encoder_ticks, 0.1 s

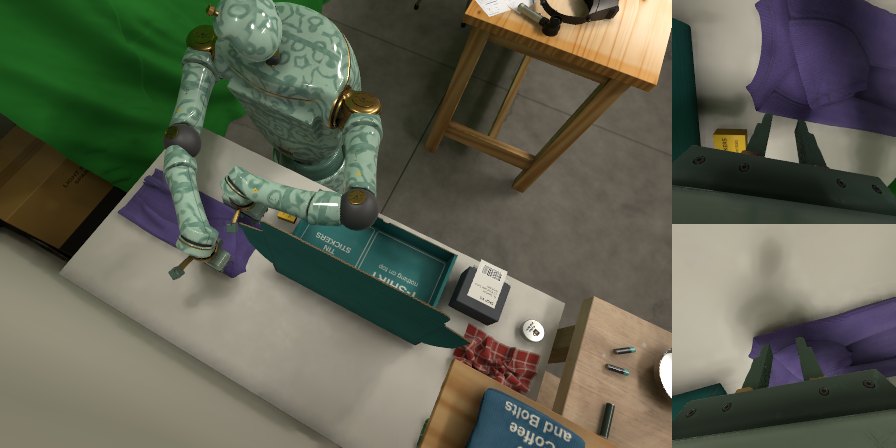R joints 104 -17 -74 35 115 -128 -83, 620 61 851, 0 -12 -99, -2 -99 11, 34. L joints 122 30 -103 116 125 -87 110, 461 70 852, 0 -11 -99, 0 -99 11, 33. Torso joints 166. Base. Camera 752 487 1864, -36 -17 -92, -47 88 2
3228,1851,1211,2447,3355,595,1098,34,3435,2385,880,3372,3473,1053,3298,33,166,0,0,2048

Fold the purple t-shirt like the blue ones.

3227,1857,1211,2456,3357,594,1102,34,3436,2381,880,3370,3474,1053,3300,33,166,0,17,2047
